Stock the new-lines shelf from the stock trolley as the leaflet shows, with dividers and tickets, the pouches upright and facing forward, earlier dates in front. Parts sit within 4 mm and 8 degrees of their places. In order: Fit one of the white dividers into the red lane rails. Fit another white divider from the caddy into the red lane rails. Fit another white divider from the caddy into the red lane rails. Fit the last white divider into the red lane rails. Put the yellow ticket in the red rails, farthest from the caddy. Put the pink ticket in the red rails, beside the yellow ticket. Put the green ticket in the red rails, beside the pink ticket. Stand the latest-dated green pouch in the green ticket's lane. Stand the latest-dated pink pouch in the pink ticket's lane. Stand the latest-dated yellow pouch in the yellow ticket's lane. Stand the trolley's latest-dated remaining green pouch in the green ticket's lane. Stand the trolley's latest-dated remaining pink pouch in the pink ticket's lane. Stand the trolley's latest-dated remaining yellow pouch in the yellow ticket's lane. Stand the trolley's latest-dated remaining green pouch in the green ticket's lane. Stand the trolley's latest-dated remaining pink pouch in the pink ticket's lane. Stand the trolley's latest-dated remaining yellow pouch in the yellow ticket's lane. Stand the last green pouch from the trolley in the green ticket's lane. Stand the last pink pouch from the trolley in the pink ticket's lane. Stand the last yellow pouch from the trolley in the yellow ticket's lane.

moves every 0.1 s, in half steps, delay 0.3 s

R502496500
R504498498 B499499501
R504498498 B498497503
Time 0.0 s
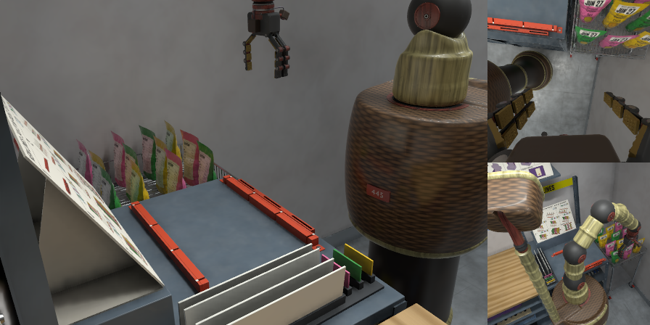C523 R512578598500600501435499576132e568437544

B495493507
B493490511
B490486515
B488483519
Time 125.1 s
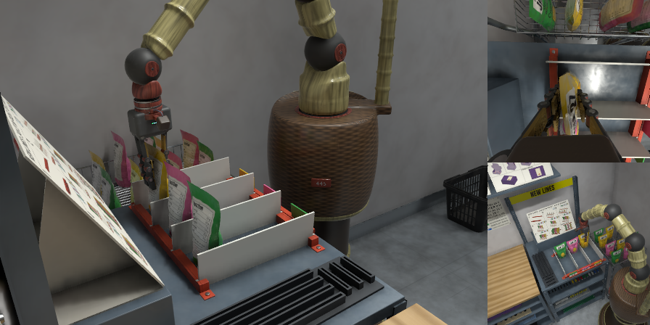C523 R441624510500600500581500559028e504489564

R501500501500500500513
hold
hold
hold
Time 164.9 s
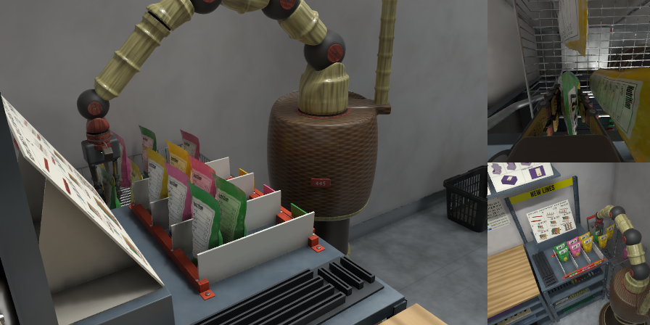C523 R397653545500600500584500554029e473516576

R504446502500500500496
R501408501500500500508
R501380501500500500500
R501360501
R510356502
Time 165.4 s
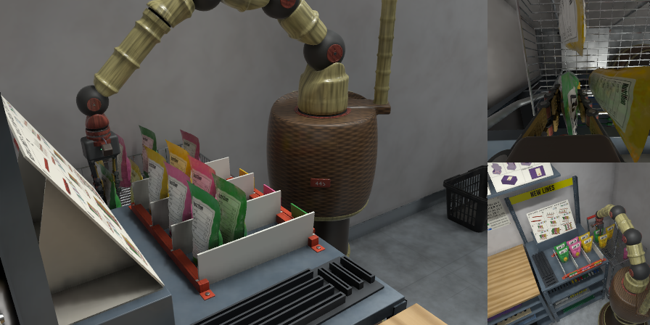C523 R398647545500600500584500554029e476510577

R528360501
R554372502
R589398504
R619426504501498499500
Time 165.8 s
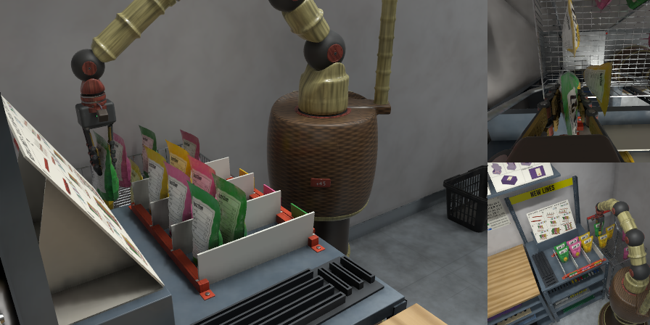C523 R399617545500600500584501554028e485494580

R637452503
R640462503
R640468498500498497500
R639470488
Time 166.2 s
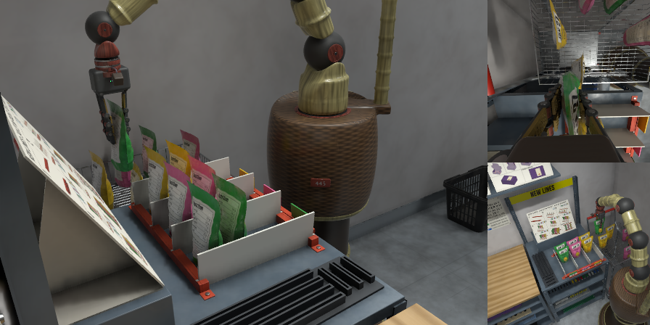C523 R420601545499600500584501555028e504478584

R634476465500498497500
R626480442
R612486417
R597492398500498497500
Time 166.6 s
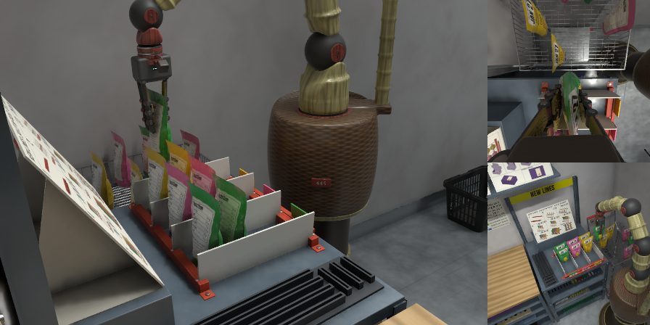C523 R444596543499600500583501556028e523467588

R587496388
R583496384500498497500
R582494382
R582496382499498499500
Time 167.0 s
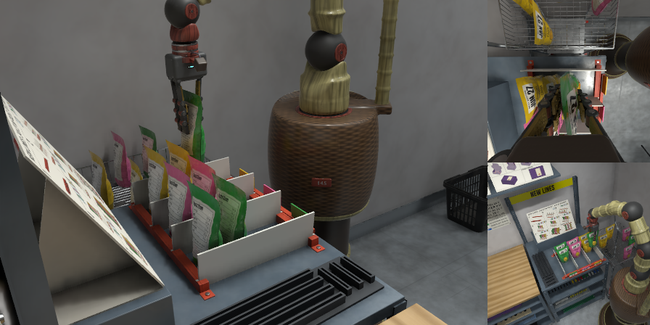C523 R468594523499600501582501557028e532466583

R582496382
R582498382497498497500
R579498382496498498500
R576508388
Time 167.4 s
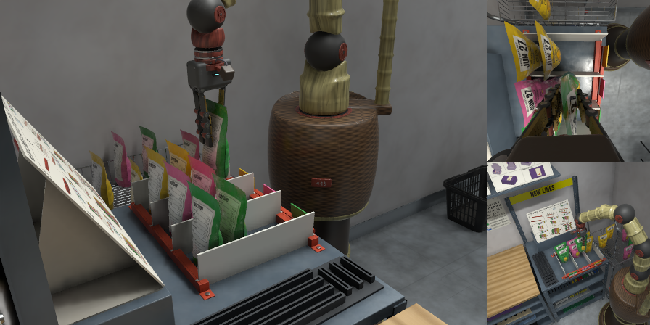C523 R482594502499600501582500557028e535468572

R562536411497498500500
R544568439
R524588470
R507590490
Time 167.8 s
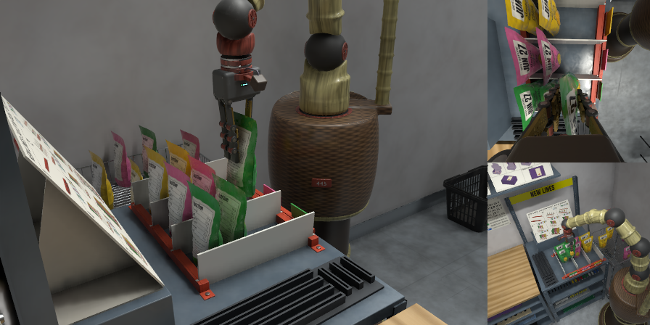C523 R497595479499600501581500558028e537474560

R500578500
R500558503
R501530501
hold
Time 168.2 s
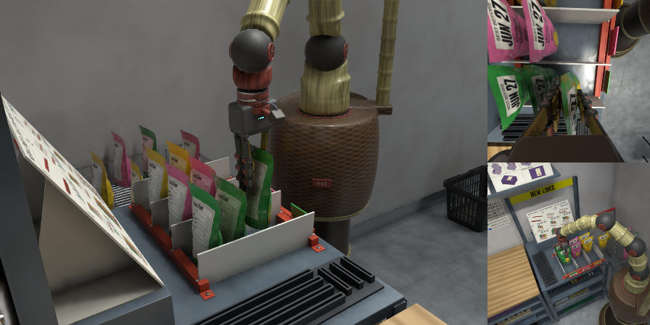C523 R501614473500600501581500559028e535481551

R501498501
hold
hold
hold
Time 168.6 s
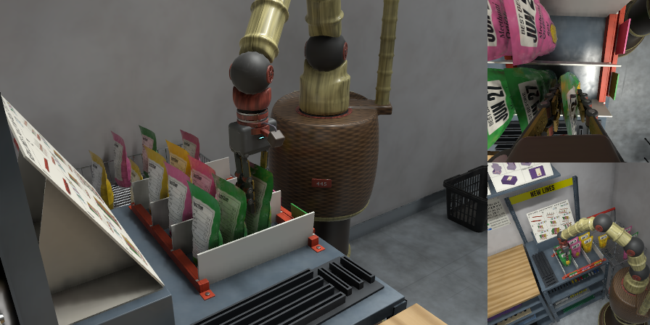C523 R501619473500600500581500559028e534483549

hold
R499498501
hold
hold
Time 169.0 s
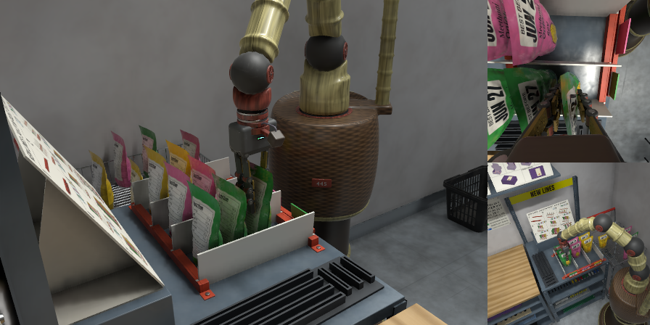C523 R501619473500600500581500559028e534483549

hold
hold
hold
hold
hold
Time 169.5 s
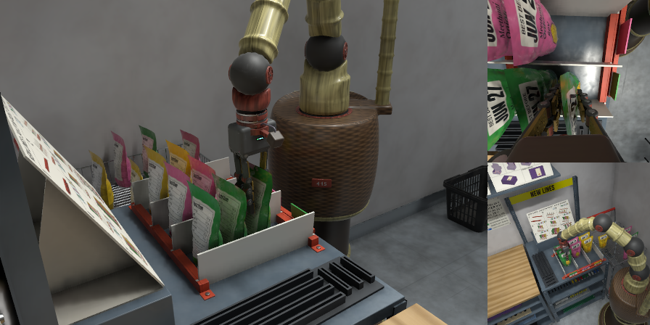C523 R501619473500600500581500559028e534483549

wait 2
R503504503
R501514504
R501524504
R500526503
R501520501
R501510501
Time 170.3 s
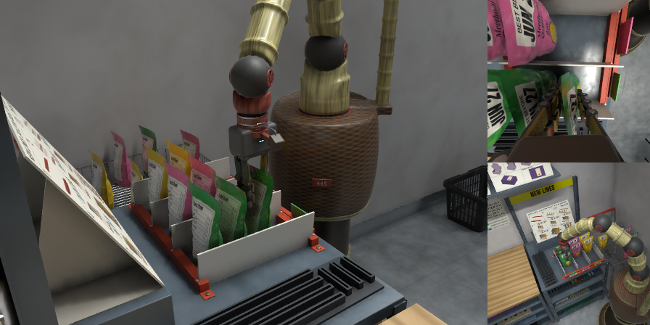C523 R501623473500600500581500559028e533485548

R501502501
R501500504500500500514
hold
R501498501
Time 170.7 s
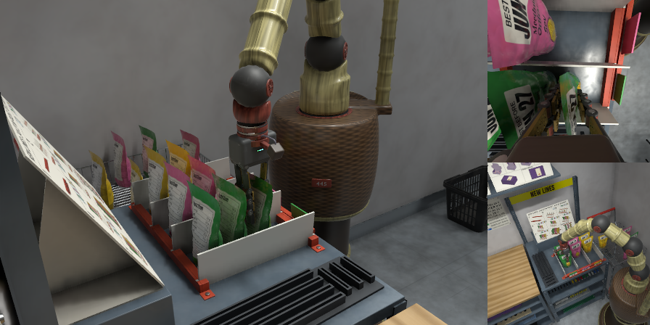C523 R501626473500600500581500559028e533486547

hold
hold
hold
hold
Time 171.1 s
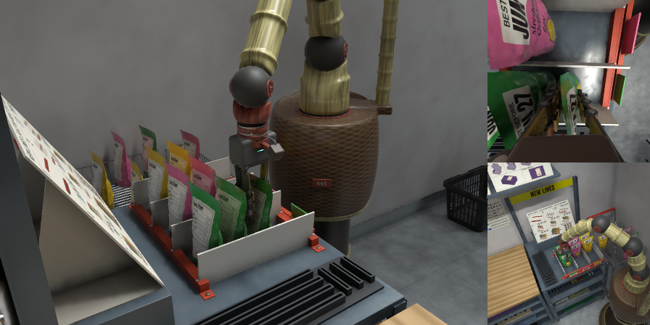C523 R501626473500600500581500559035e533486546

hold
hold
hold
hold
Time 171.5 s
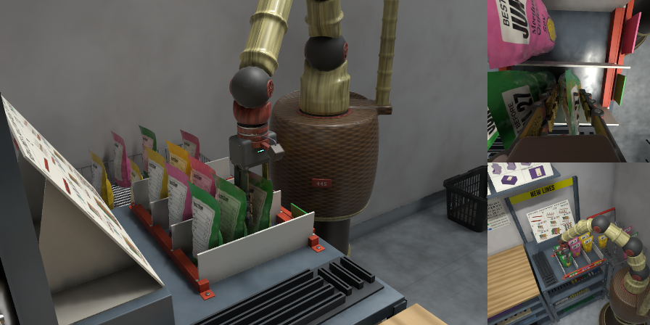C523 R501626473500600500581500559042e533486546

hold
hold
R500474503
R500448503500500500504
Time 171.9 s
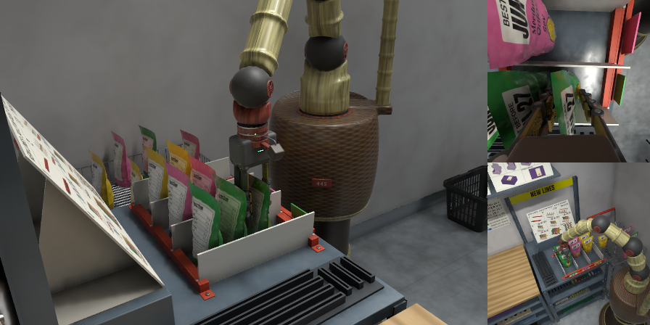C523 R501626473500600500581500559042e533486546

R501410501
R500388506
R493372512
R481380529
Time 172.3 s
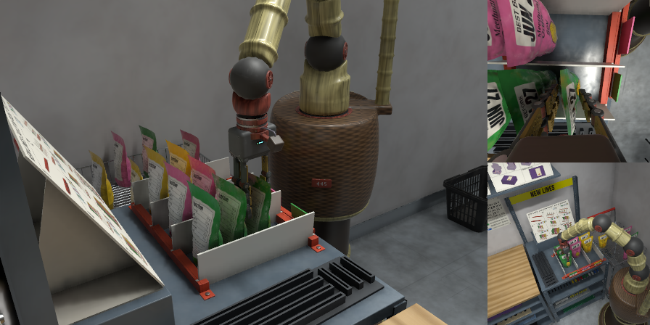C523 R501617473500600500581500559042e534482550

R456420561
R429464591
R416494612
R413498615
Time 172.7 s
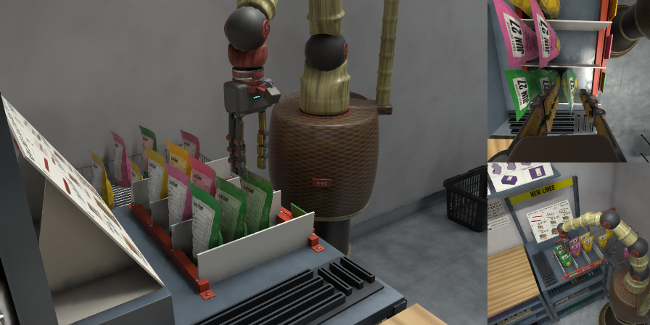C523 R497595479499600499581501559046e537472562

R414498613
R416498612
R416498612
R416500615
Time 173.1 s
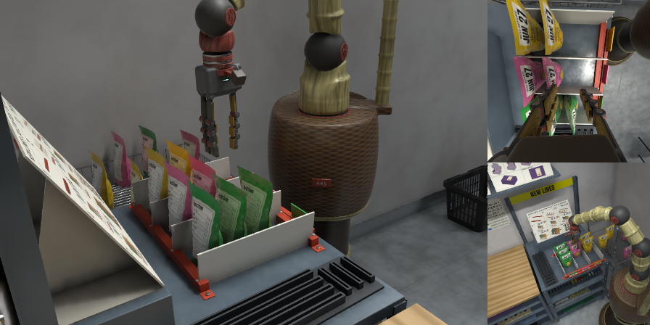C523 R477594504500600499581500559046e533469573

R414498613
R417498613
R416498612
R416498612
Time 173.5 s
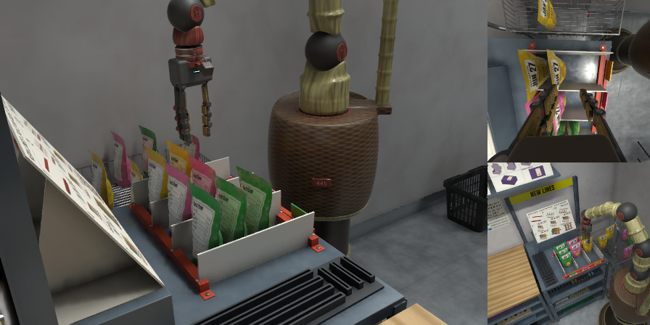C523 R460594526500600499581500559046e528467582

R416498612
R417500613
R417500613501502501500
R416498615
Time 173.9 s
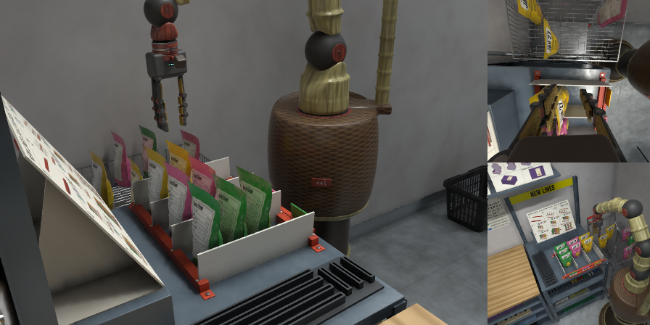C523 R442594548500600499581500559046e522468589

R416502612
R416510612
R420530608
R423546605
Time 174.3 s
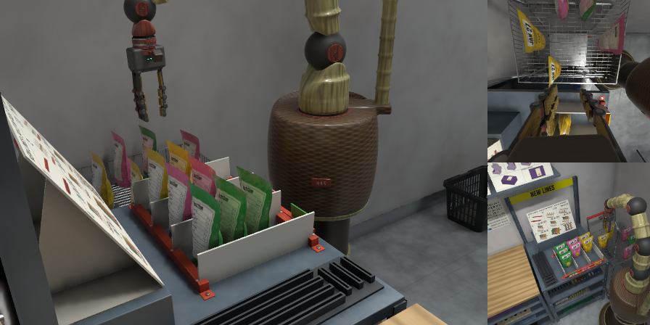C523 R425595570501600499581500558046e513470596

R425558601
R425560601501500501496
R425562601
R426562602
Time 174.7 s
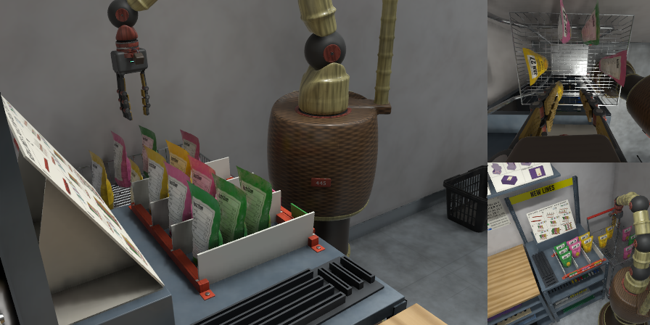C523 R409604591501600499581500558046e499477602

R429560597
R435554588
R450540569503500503504
R467528550
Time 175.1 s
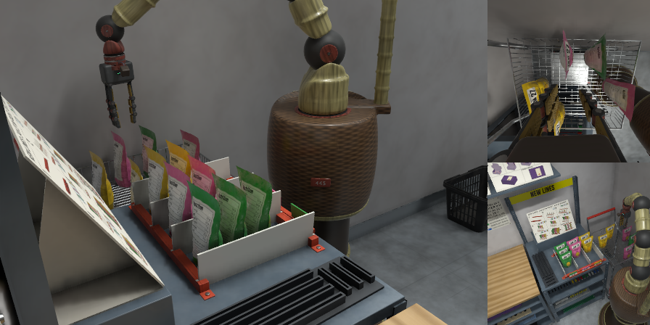C523 R396615608501600499582499558042e484489610

R484514526
hold
hold
hold
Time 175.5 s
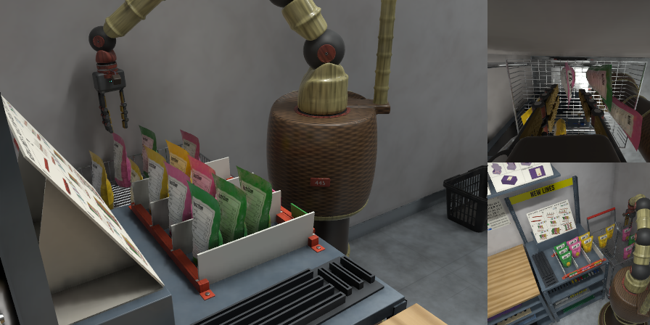C523 R388622619501600500582499558042e477497615

hold
hold
hold
hold
hold
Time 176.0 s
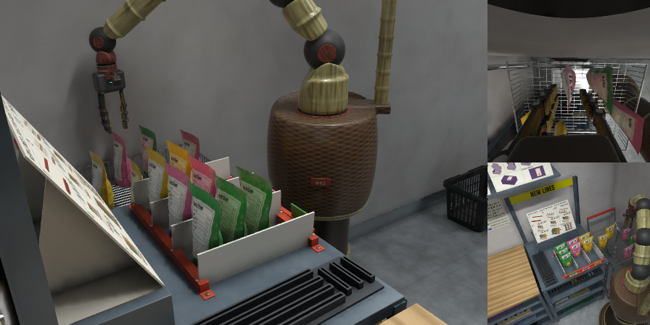C523 R388622619500600500582500558046e477497615

hold
R504496502
hold
hold
R504496502
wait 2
R501516501
R501538501
R503562500
R500568500
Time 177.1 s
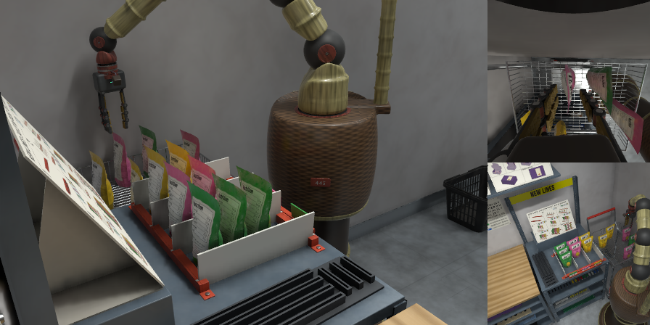C523 R388623619500600500582500558046e477497615

R503574500
R501572501
R504564502
R504554502
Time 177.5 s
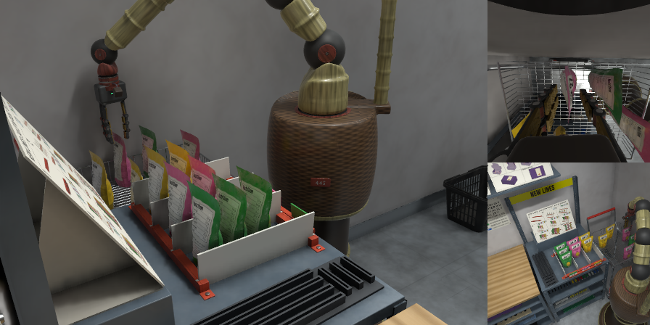C523 R388635618501600500582499558046e472505615

R501544501
R501536501499500501481
R501518501
hold
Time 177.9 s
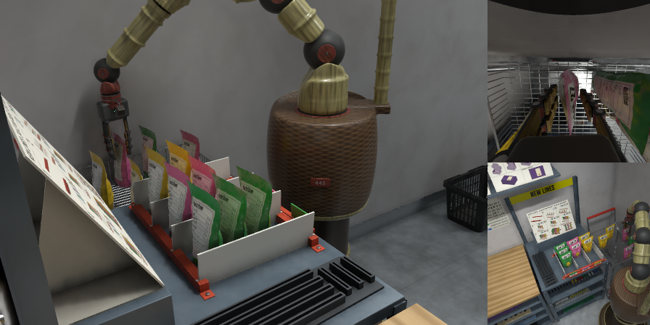C523 R388649618501600500582499558046e468512615

hold
hold
R501498501
R501498501
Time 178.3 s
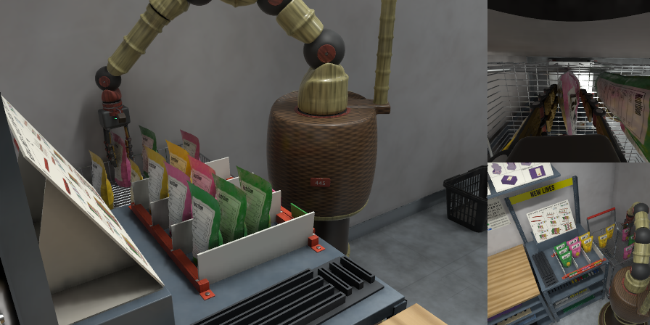C523 R388652618500600500582500558041e468514615

hold
R503492500
R504474502
R503446500
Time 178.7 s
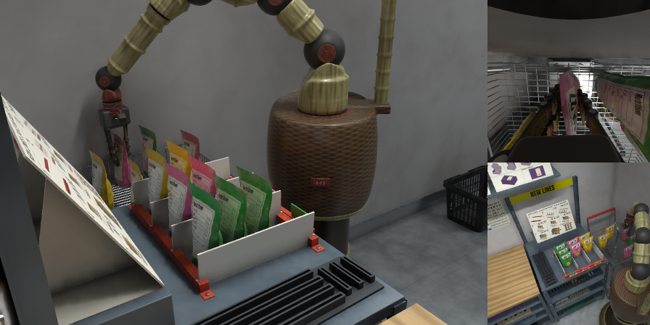C523 R388653618500600500582500558028e468514615

R501408501
R503378500
R511364495
R523364481
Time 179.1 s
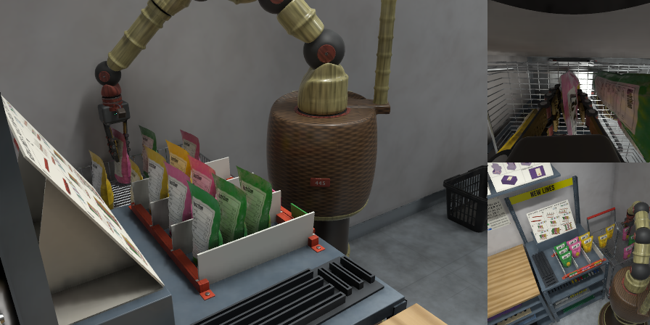C523 R388644618500600500582500558028e471508615

R548384455
R570406432
R591432415
R596444410
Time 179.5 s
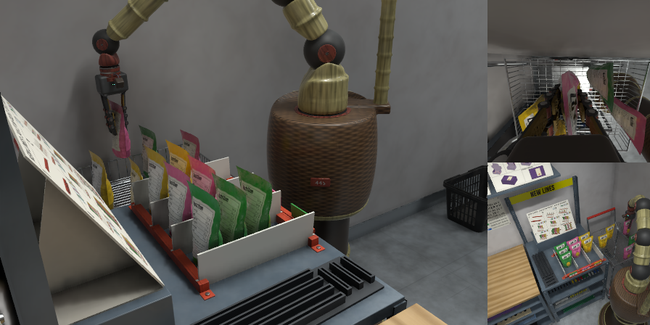C523 R394616612499600500582501558028e482492613

R601452406
R598454406
R598454406
R599454407
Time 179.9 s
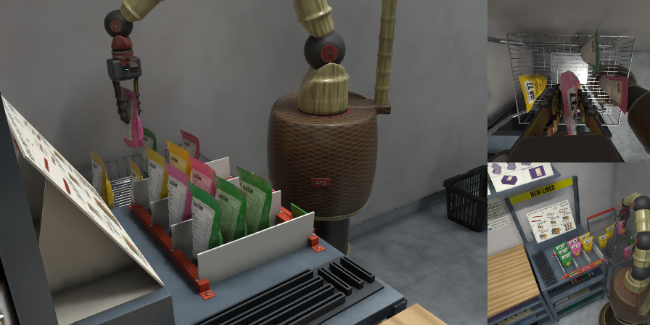C523 R411606596499600500581501558028e499478605

R599452407
R599454407
R599456404
R597460401
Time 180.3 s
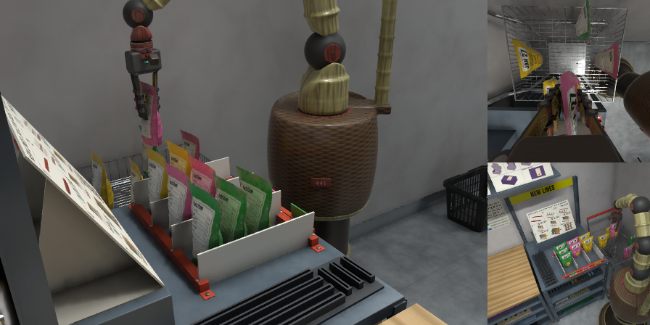C523 R432596574499600500582501558028e515469599

R591466395
R587474391499498499500
R583484387
R582490382
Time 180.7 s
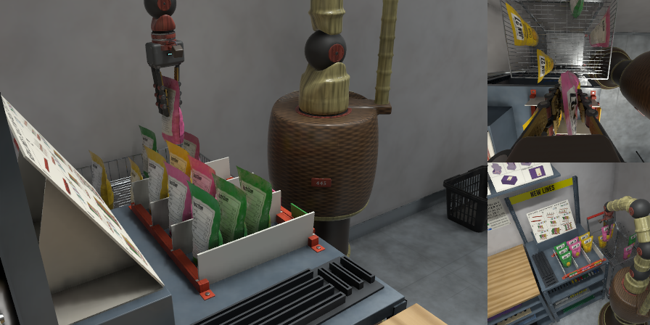C523 R449590556499600500582501558028e529464596

R577496381
R576496379
R576498379
R575500381499500499500
